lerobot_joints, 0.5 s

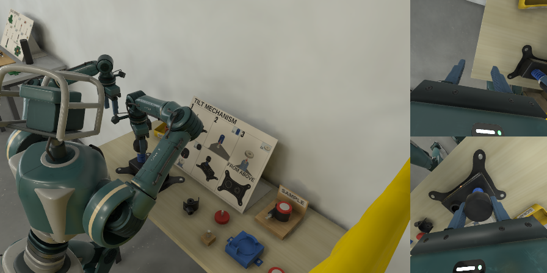R joints 122 0 -106 89 -57 76 108, 379 81 122, 0 0 -100, 45 89 0, 53. L joints 106 63 -84 100 101 -109 34, 433 329 168, -1 0 -100, -10 -100 0, 60. Torso joints 255. Base. Camera -284 -748 926, 64 50 -58, 64 -77 5
{"right_j1.pos": 121.8, "right_j2.pos": -0.2, "right_j3.pos": -105.8, "right_j4.pos": 89.5, "right_j5.pos": -57.2, "right_j6.pos": 76.5, "right_j7.pos": 107.9, "right_grip.pos": 48, "left_j1.pos": 106.0, "left_j2.pos": 62.6, "left_j3.pos": -83.7, "left_j4.pos": 100.0, "left_j5.pos": 101.5, "left_j6.pos": -108.9, "left_j7.pos": 34.2, "left_grip.pos": 54, "t1.pos": 255.0, "forward.pos": 0.0, "left.pos": 0.0, "turn_left.pos": 0.0}

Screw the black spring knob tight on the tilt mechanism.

{"right_j1.pos": 131.1, "right_j2.pos": -3.6, "right_j3.pos": -115.5, "right_j4.pos": 89.8, "right_j5.pos": -45.5, "right_j6.pos": 68.9, "right_j7.pos": 164.3, "right_grip.pos": 39, "left_j1.pos": 106.0, "left_j2.pos": 62.6, "left_j3.pos": -83.7, "left_j4.pos": 100.1, "left_j5.pos": 101.5, "left_j6.pos": -109.0, "left_j7.pos": 34.2, "left_grip.pos": 54, "t1.pos": 254.7, "forward.pos": -0.1, "left.pos": -0.1, "turn_left.pos": 0.0}
